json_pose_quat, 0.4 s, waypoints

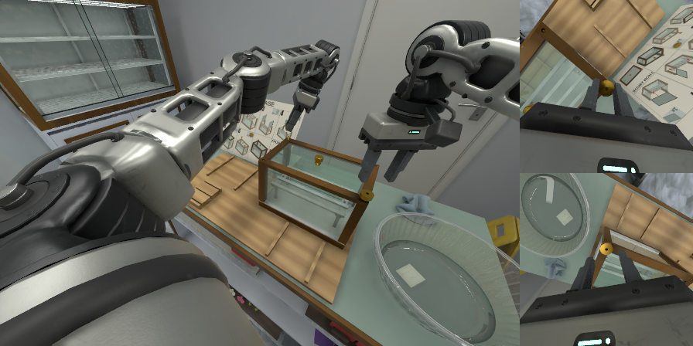R 463 108 284, 0 0 -100, -75 67 0, 44. L 557 414 264, -23 25 -94, 74 67 0, 25. Base. Head 47 39. Camera 98 63 514, 53 57 -63, 74 -68 0
{"right": {"position": [0.463, 0.108, 0.284], "rotation": [0.000, -0.408, 0.913, 0.001], "gripper": 0.044}, "left": {"position": [0.557, 0.414, 0.264], "rotation": [0.158, -0.400, -0.900, -0.067], "gripper": 0.025}, "base": [0.000, 0.000, 0.000], "head": [0.828, 0.676]}

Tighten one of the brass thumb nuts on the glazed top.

{"right": {"position": [0.464, 0.108, 0.242]}, "left": {"position": [0.558, 0.414, 0.241], "gripper": 0.000}, "head": [0.826, 0.676]}
